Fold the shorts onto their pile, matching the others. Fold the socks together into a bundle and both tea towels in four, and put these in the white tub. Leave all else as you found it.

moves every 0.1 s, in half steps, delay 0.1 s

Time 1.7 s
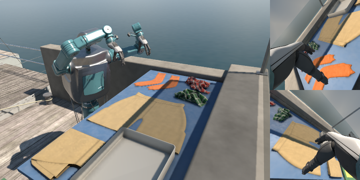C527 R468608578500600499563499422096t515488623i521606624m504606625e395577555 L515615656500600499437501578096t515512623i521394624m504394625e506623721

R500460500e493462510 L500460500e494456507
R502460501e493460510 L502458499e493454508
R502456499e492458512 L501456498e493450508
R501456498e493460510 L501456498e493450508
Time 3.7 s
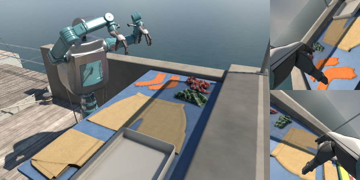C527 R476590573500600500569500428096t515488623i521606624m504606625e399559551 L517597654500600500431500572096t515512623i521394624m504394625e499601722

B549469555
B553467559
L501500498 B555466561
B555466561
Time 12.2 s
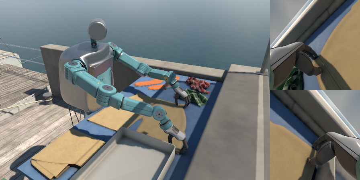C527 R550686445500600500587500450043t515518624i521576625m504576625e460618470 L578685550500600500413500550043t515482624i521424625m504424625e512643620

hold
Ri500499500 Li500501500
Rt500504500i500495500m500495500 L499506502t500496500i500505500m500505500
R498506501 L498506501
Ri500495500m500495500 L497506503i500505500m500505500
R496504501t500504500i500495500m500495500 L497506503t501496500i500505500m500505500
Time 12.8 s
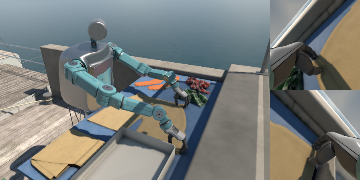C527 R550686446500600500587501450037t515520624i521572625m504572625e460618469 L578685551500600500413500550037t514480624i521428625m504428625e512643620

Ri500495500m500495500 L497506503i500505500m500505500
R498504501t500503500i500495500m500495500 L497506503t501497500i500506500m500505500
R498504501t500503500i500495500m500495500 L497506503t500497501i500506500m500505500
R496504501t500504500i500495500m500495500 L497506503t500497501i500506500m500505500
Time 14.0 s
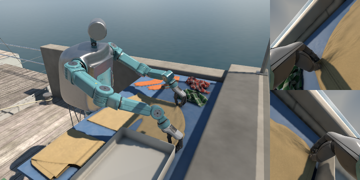C527 R548685447500600500587500450009t515531625i521554626m504555626e457617466 L576685552500600499413500550008t514469625i522446626m504445626e512645622

R496506501t500507499m500494499 L496508505502500501500m500505500
R496506501t500504499i500497499m500498499 Lt500496499i499502499m500501499
Rt501518494i498488495m500494497 Lt502482495i498511496m500505497
Rt503531487i497479490m501489494 L499506504t503469488i497519491m501509494
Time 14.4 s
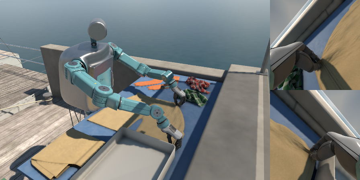C527 R547685447500600500587500450003t516533625i522550626m504551626e456617465 L575685552500600500413500550004t515469625i522450626m504450626e512645623

Rt504538481i496475486m501487492 L499506504t505463482i497525487m501512493
Lt505463482
Rt503537482
Li497525487m501512494
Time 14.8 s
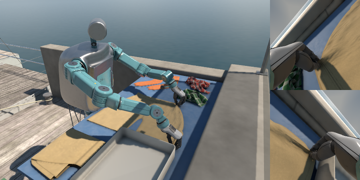C527 R547685447500600500587500450000t517535624i522550626m506550625e456617465 L575685552500600500413500550000t515465624i521451625m503451625e511645623

Lt505463482
hold
Lm498512493
hold
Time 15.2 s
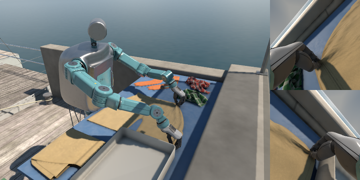C527 R547685448500600500587500450000t517536624i522550626m506548624e456617465 L575685552500600500413500550000t515466624i521452625m508451625e511645623

R498504499
R498498499 L501504502
R496490499 L499500504500500500500
R496480501498500499500 L499494504
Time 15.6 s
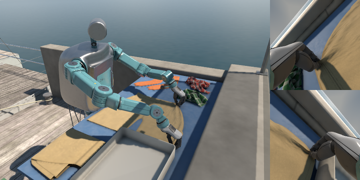C527 R547685448500600500587500450000t517536624i522550626m506548624e456616465 L575685552500600500413500550000t515466624i521452625m506451625e512645623

R493472504 L497488503501500498500
R490464505499500498500 L497482503e505494512
R488458505 L494480505499500498500e506494514
R488452507499500498500 L494476505
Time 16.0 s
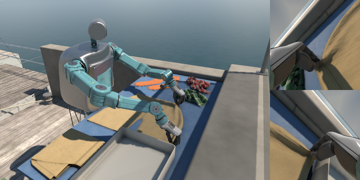C527 R545679448501600499587499450000t517536624i522551626m506548624e452612461 L574682553501600500413501550000t515466624i521451625m506451625e512645626

R484448512 L492476506499500498500
R482448511499500498500 L492474506
R480450511 L492476506499500498500
R477454514499500498500e470470483 L492478506497500497500
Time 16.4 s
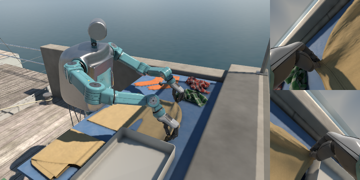C527 R541668450503600498586497450000t517536624i522551626m506548624e446606456 L572677554503600499413503550000t515466624i521451625m506451625e513644628

R475454515497500495500 L490480505497500495500
R475456515497500495500 L489478507497500495500
R472458517497500497500 L488480507497500495500
R470458518497500495500 L489482507497500495500
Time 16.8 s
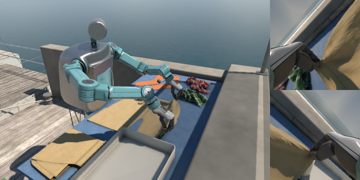C527 R537659453506600496586493450000t517536624i522551626m506548624e441602453 L571673555506600497413507550000t515465624i521451625m506451625e512644630

R467458519 L487482509497500495500
R465460521499500496500 L487480509497500495500
R464460523497500495500 L486482506497500495500
R462462522497500495500 L485484508497500497500
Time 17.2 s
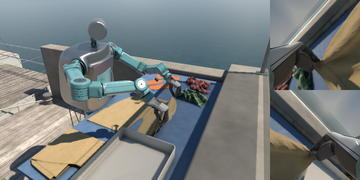C527 R530650457509599495586489450000t517536624i522551626m506548624e434599450 L568669556510599495414511549000t515465624i521451625m506451625e512645634

R462464522497500497500 L485484508497500497500
R464470523497500497500 L487486509499500496500
R469474520 L489490507499500496500
R473478515499498498500 L492492506499500498500
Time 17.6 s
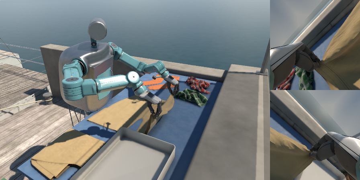C527 R522643462513599492585485450000t517536624i522551626m506548624e427597448 L565665558513599493414515549000t515465624i521451625m506451625e511646637

R477484514 L492494506499500498500
R483488509499500498500 L493494504
R488492507
hold
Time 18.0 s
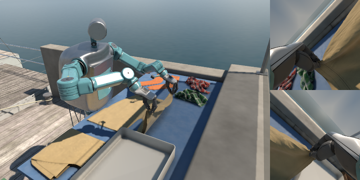C527 R517639465515598491585483451000t517536624i522551626m506548624e424596447 L563664559515599492414517549000t515465624i521451625m506451625e510647639

L500500500
hold
hold
hold
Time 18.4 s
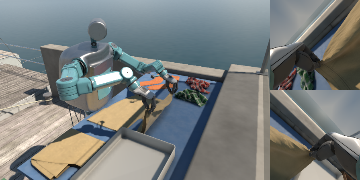C527 R516639465515598491585483451000t517536624i522551626m506548624e423596447 L563664559515599492414517549000t515465624i521451625m506451625e510647639

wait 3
L500500500498500499500
hold
B497501500
B488502500
B475504500
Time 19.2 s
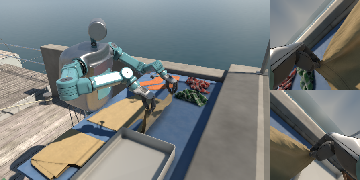C527 R516639465515599491585483451000t517536624i522551626m506548624e423596447 L563664559515598491414517549000t515465624i521451625m506451625e510647639

L495496503 B461506499
B451508499
B444509500
B442510500
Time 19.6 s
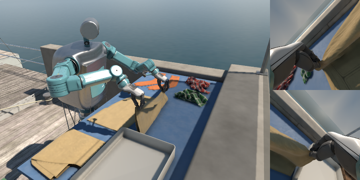C527 R500639474515598491585483451000t517536624i522551626m506548624e409596455 L547664568515598491415518549000t515465624i521451625m506451625e497647647

B442510500
B447509499
R500500500 B454507499
B465505500
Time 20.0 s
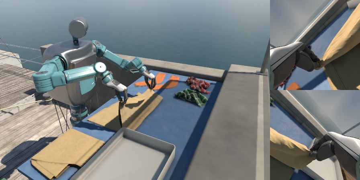C527 R476638489515598491585482450000t517536624i522551626m506548624e382596470 L523664582515598491415518549000t515465624i521451625m506451625e470647662

B478503500
B492502500
hold
hold
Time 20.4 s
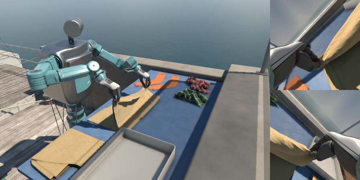C527 R470638492515598491585482450000t517536624i522551626m506548624e377596473 L518664585515598491415518549000t515465624i521451625m506451625e465647665

hold
hold
hold
hold
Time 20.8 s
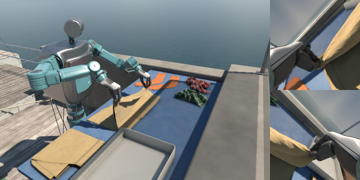C527 R471638491515598491585483450000t517536624i522551626m506548624e378596473 L518664585515598491415518549000t515465624i521451625m506451625e466647665

hold
hold
hold
hold
